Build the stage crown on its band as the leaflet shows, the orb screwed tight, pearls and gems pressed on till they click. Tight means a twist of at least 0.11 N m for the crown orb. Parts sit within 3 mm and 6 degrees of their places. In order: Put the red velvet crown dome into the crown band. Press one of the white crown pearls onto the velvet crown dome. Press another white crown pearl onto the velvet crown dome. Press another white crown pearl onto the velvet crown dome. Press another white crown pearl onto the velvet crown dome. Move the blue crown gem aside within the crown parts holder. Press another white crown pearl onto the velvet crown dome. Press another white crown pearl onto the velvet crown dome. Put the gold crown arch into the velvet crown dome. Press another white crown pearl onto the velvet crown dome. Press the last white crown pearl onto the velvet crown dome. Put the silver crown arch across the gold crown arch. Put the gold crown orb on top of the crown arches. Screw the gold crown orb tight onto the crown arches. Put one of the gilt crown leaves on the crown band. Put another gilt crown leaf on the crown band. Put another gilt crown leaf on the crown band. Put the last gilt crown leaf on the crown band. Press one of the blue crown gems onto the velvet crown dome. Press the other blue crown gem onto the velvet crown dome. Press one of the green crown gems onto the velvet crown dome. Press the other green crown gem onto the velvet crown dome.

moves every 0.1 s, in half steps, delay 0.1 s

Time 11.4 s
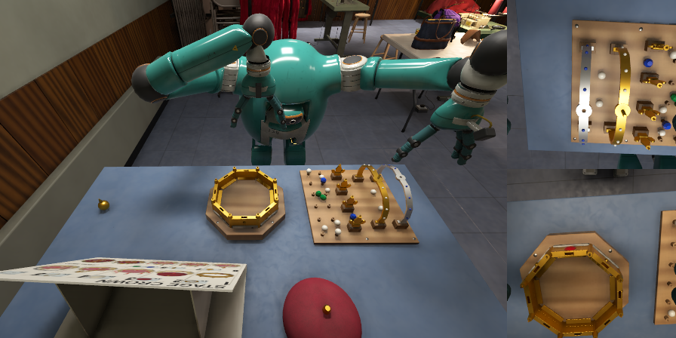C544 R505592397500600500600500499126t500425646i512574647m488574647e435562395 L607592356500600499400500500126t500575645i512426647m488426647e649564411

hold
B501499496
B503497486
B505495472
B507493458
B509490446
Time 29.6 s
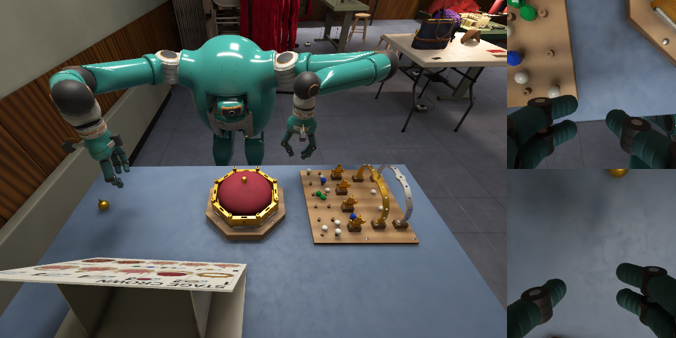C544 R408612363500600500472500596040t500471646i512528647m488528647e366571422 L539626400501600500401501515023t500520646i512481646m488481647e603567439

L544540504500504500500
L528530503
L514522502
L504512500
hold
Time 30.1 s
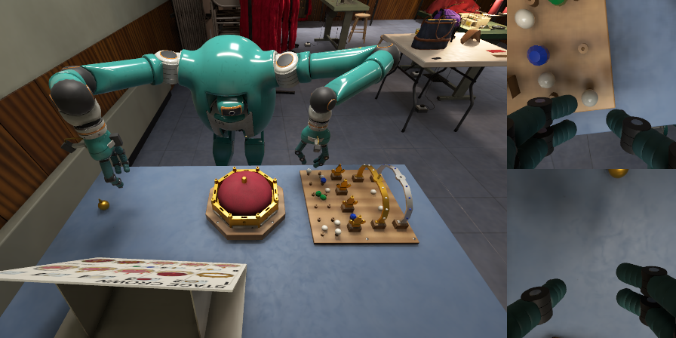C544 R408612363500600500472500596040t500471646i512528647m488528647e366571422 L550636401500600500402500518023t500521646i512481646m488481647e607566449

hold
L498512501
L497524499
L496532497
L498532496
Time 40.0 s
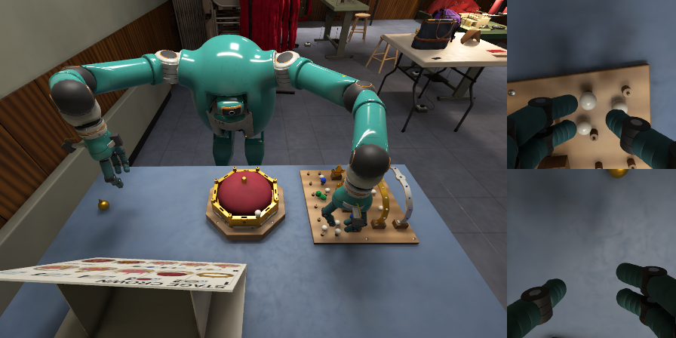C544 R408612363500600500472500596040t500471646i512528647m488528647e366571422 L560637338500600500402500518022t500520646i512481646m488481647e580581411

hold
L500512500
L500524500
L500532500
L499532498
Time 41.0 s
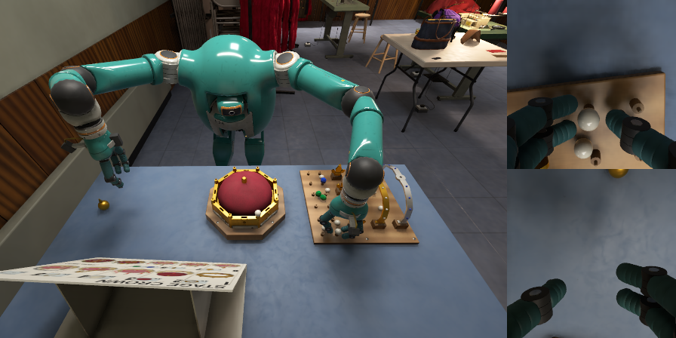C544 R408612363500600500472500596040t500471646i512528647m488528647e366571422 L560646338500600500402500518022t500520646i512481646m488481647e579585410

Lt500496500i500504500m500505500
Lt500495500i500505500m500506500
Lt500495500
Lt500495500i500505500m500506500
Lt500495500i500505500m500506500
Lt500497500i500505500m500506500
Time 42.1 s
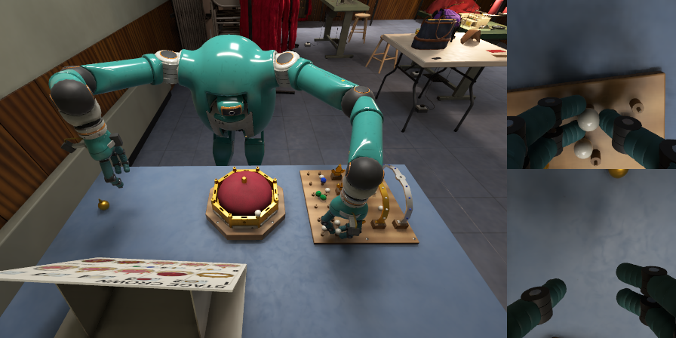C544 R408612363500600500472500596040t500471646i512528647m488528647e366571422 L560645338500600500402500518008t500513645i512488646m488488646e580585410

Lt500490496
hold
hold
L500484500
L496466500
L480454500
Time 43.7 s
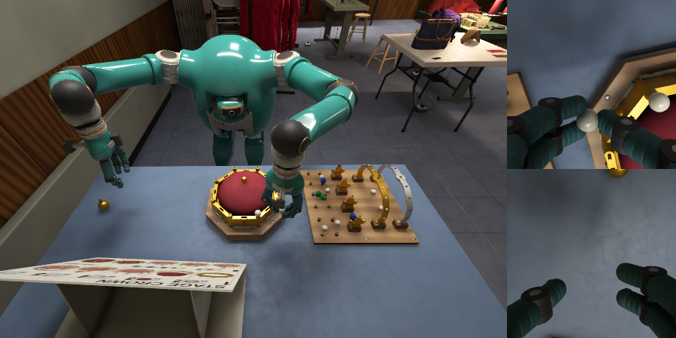C544 R408612363500600500472500596040t500471646i512528647m488528647e366571422 L515623341500600500404500528007t500512645i512488646m488488646e560575401

L391478507500506500500
L406488506500506500500
L423498505500506500500
L444510502
L463518502499502503500
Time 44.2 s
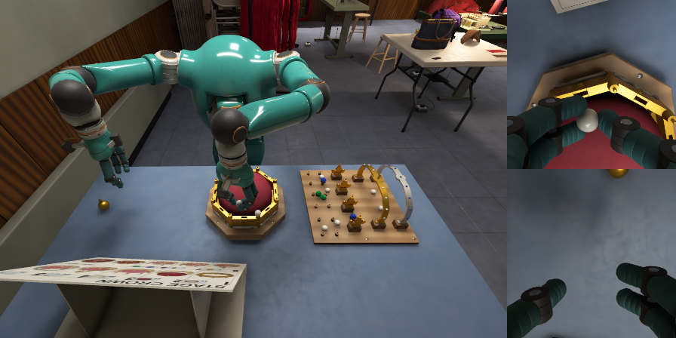C544 R407612363500600500472500596040t500471646i512528647m488528647e366571422 L488619344500600500406500533007t500512645i512488646m488488646e540573397

L483522501
L494520501
L498514501
hold
hold
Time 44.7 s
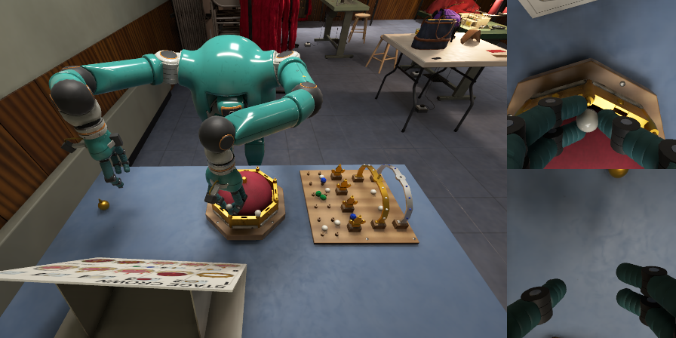C544 R408612363500600500472500596040t500471646i512528647m488528647e366571422 L483623344499600500406499534007t500512645i512488646m488488646e536575396

hold
L499502498
L499506498
L499510498
L499512498
L499512498
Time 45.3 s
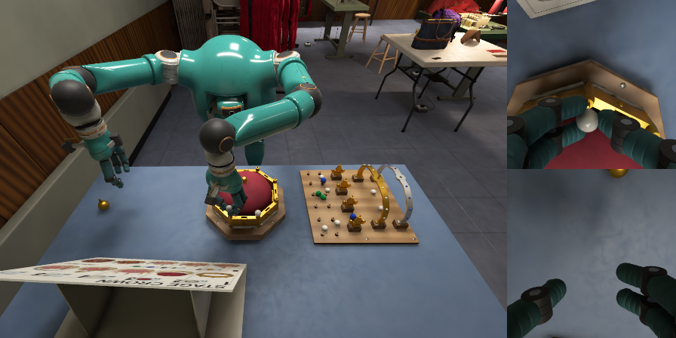C544 R408612363500600500472500596040t500471646i512528647m488528647e366571422 L482625344499600500406499534007t500512645i512488646m488488646e536576396

L500510500
L500510500
L501510497
L499510498
L500510500
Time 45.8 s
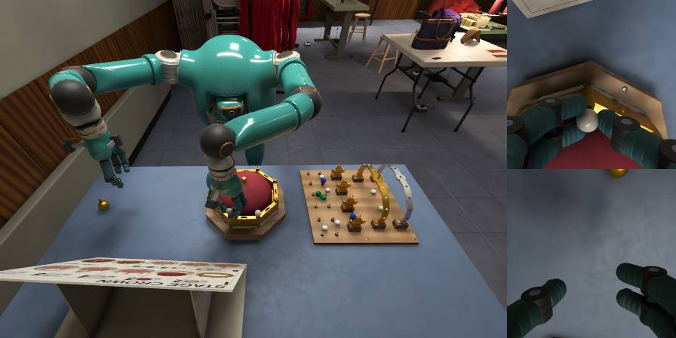C544 R408612363500600500472500596040t500471646i512528647m488528647e366571422 L482628343499600500406499534007t500512645i512488646m488488646e536577396

L501508502
L500508500
L500506500
L500506500
hold
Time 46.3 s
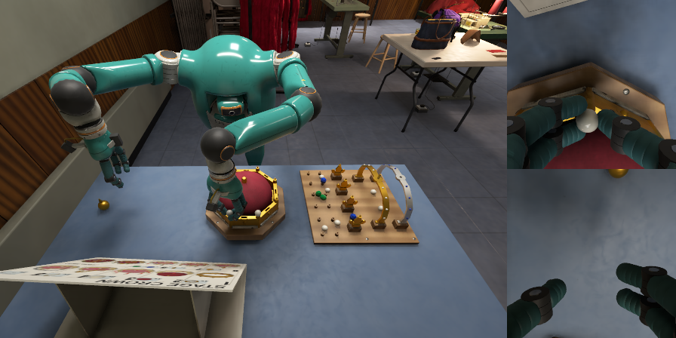C544 R408612363500600500472500596040t500471646i512528647m488528647e366571422 L482629343499600499406499534006t500512645i512488646m488489646e537578396

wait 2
Lt500495498i500504498m500505498
Lt500499500i500501500m500501500
Lt500501500i500499500m500499500
Lt500503500i500497500m500497500
Lt500504500i500496500m500496500
Lt500505500i500494500m500494500
hold
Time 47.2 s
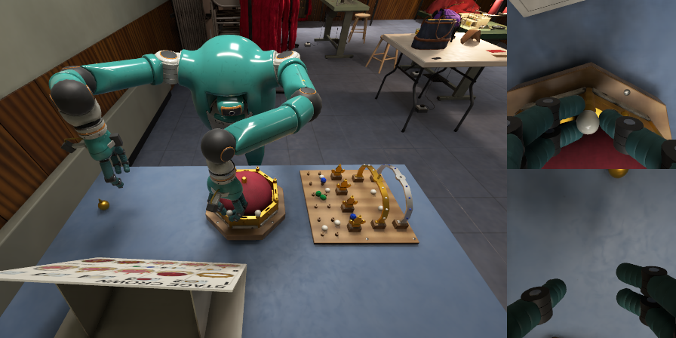C544 R408612363500600500472500596040t500471646i512528647m488528647e366571422 L482630343499600500406499534012t500515645i512486646m488486646e537579396

Lt500503500
Li500499501
Li500499501
L500492500t500501500m500499500
L500476500
L506460499501500497500
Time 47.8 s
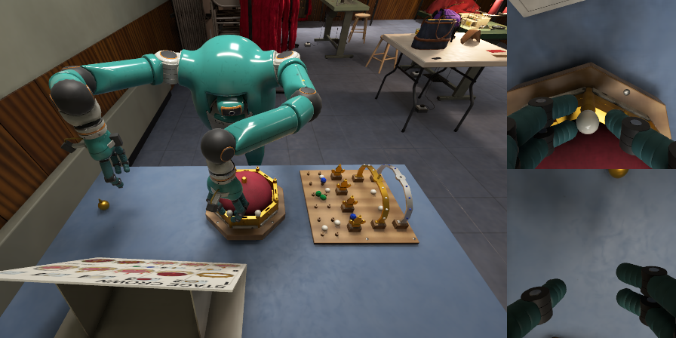C544 R408612363500600500472500596040t500471646i512528647m488528647e366571422 L482630343499600500406499534021t500520645i512481647m488481647e536578396

L518452500
L538458500
L564474499501500497500
L585496498503502496500
L601514499503502496500
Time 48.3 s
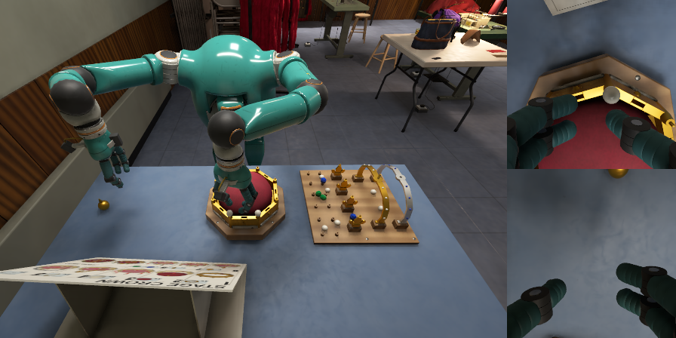C544 R407612363500600500472500596040t500471646i512528647m488528647e366571422 L491619343501600500406501534022t500520645i512481647m488481647e541573397

L610526499502500495500
L616532499502500495500
L618536498504500494500
L618538498504500494500
L613538500
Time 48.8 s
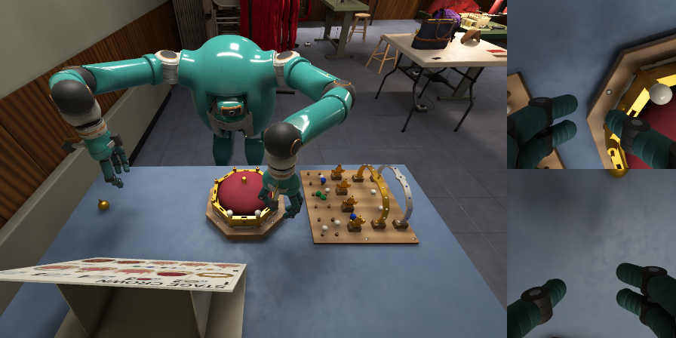C544 R408612363500600500472500596040t500471646i512528647m488528647e366571422 L521626343506600502406504535022t500520645i512481647m488481647e562576401

L604536500503500496500
L588532499502500495500
L568530499502500495500
L549528501
L529524500
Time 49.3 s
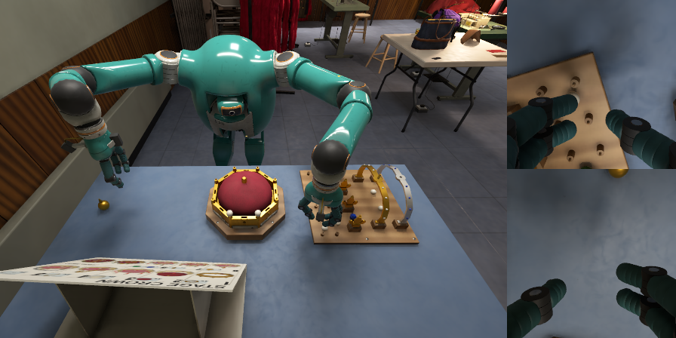C544 R408612363500600500472500596040t500471646i512528647m488528647e366571422 L547636342509599504407507535022t500520645i512481647m488481647e574580407

L513516500
L504506500
hold
hold
L500512500
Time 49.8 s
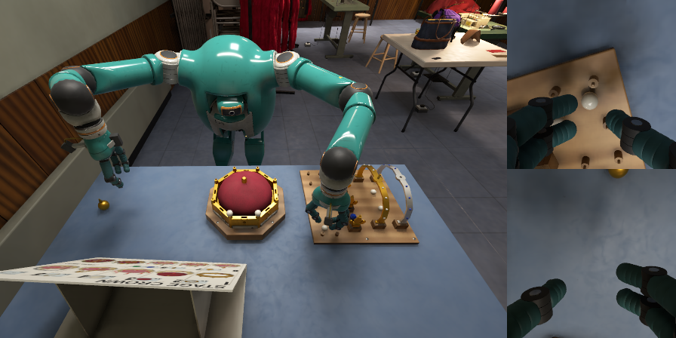C544 R407612363500600500472500596040t500471646i512528647m488528647e366571422 L551639342510599504407508535022t500520645i512481647m488481647e576581408

L501524502
L503530501
L503530501
L501524502
L501518502
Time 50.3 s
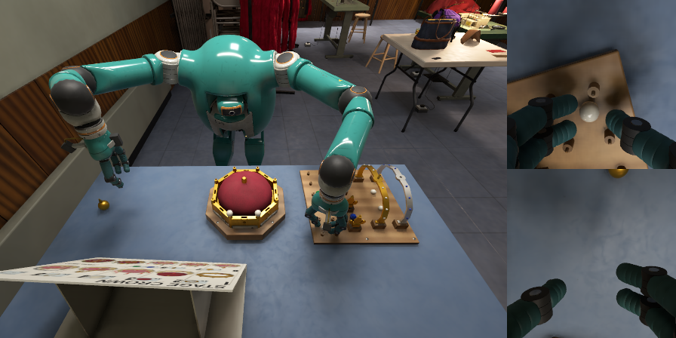C544 R408612363500600500472500596040t500471646i512528647m488528647e366571422 L552646343510599505407508535022t500520645i512481647m488481647e576584408

L500510500
hold
Lt500497501i500505500m500504500
Lt500496501m500505500
L502502499i500506500
Lt500495500i500506500m500505500
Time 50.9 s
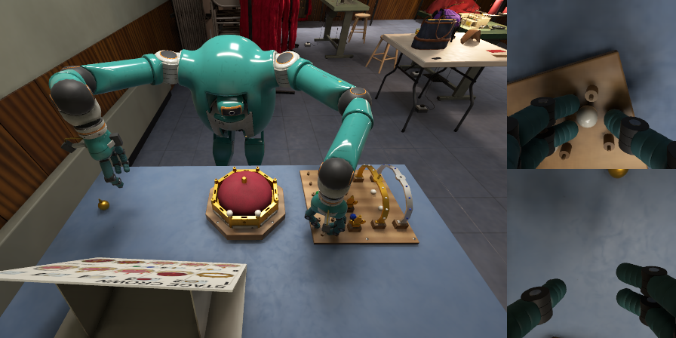C544 R407612363500600500472500596040t500471646i512528647m488528647e366571422 L551647343510599504407507535018t500518646i512484647m488483647e577585408

Lt500494500i500506500m500505500
Lt500494500i500506500m500505500
Lt500499500i500503500m500505500
Lt500496498i500504498m500503499
Lt500492496i500507497m500506497
Lt500488494i500509496m500507496
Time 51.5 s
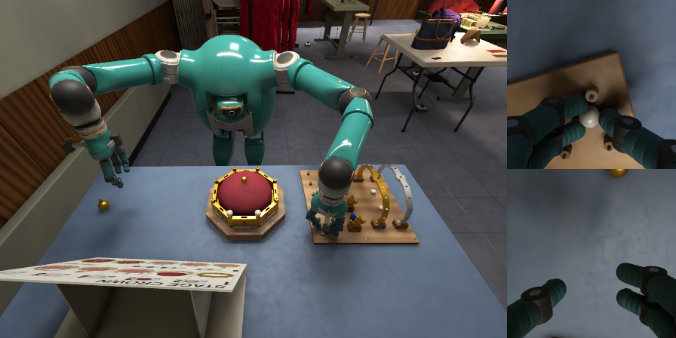C544 R407612363500600500472500596040t500471646i512528647m488528647e366571422 L551647343510599504407507535009t500515646i512489648m488488647e577585408

Lt500488495
Lm500508497
hold
hold
L498486501
L495472503
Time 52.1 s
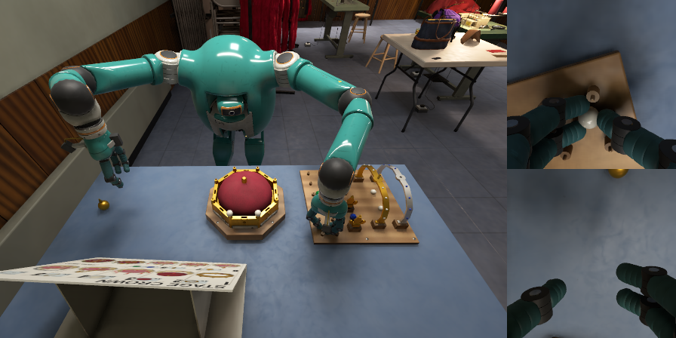C544 R407612363500600500472500596040t500471646i512528647m488528647e366571422 L552647343510599504407508535006t500513645i512490647m488488646e577585408

L482460513500502500500
L468458526500504500500
L454456544500506500500
L442452556500508500500
L433452564501510502500e512470512
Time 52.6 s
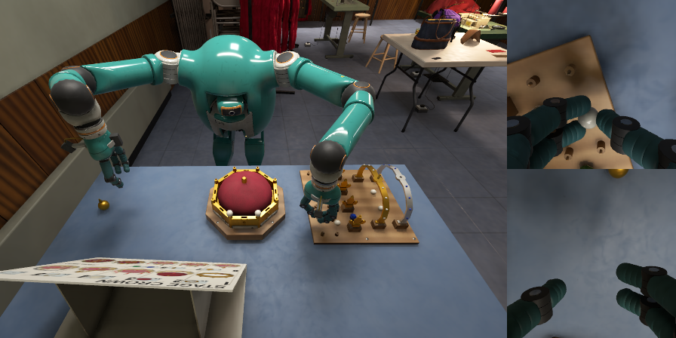C544 R408612363500600500472500596040t500471646i512528647m488528647e366571422 L545637348510599504408508538005t500512645i512491646m488488647e579580410

L428452569501510502500
L429454571503510501500
L430458568502510499500
L438466560500508500500
L447474551501508502500
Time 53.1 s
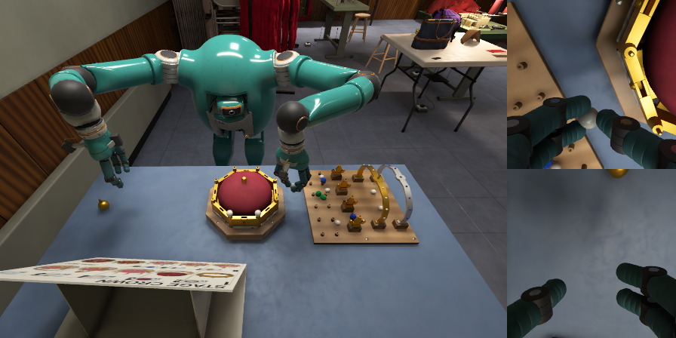C544 R408612363500600500472500596040t500471646i512528647m488528647e366571422 L526625367510599503412508546005t500512645i512491646m488488647e580573411

L461486538503506501500
L471496527503504501500
L483506517
L493512508
hold
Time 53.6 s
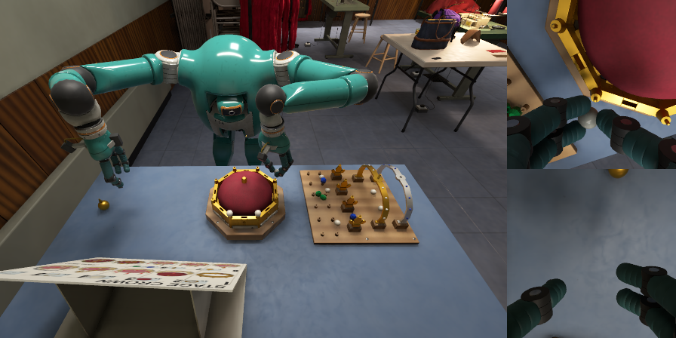C544 R407612363500600500472500596040t500471646i512528647m488528647e366571422 L517622377510599503414507551005t500512645i512491646m488488647e577572410

hold
hold
L499504498m500509496
L499508498
L499510498
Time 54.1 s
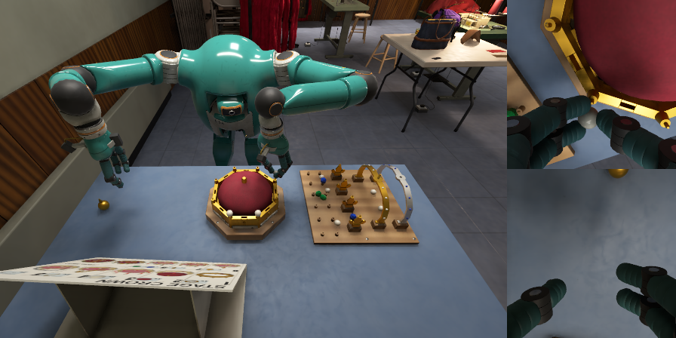C544 R408612363500600500472500596040t500471646i512528647m488528647e366571422 L516623377510599503414507550005t500512645i512491646m488488646e577573410

L498510496
L498512496
L497512499
L498510501
L500508500
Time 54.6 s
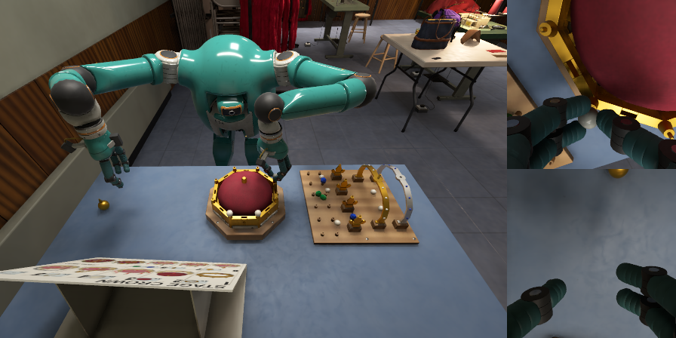C544 R408612363500600500472500596040t500471646i512528647m488528647e366571422 L516626376510599503414507550005t500512645i512491646m488488646e577574409

L500506500
L500506500
L500508500
L499508498
L499506498
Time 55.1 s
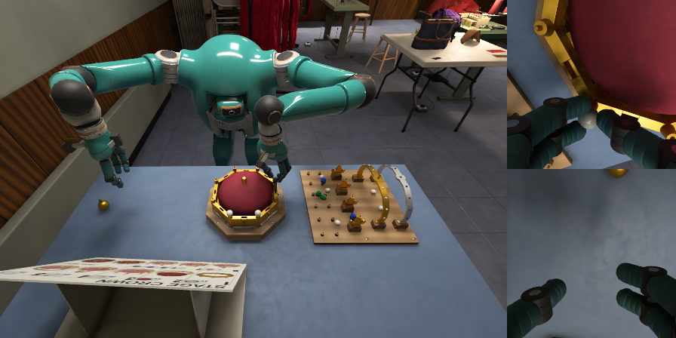C544 R408612363500600500472500596040t500471646i512528647m488528647e366571422 L516628377510599503414507551005t500512645i512491646m488488646e577575409

hold
L499500498
L499498498
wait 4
Lt500495498i500503499m500505498
Lt500500501i500501500m500501500
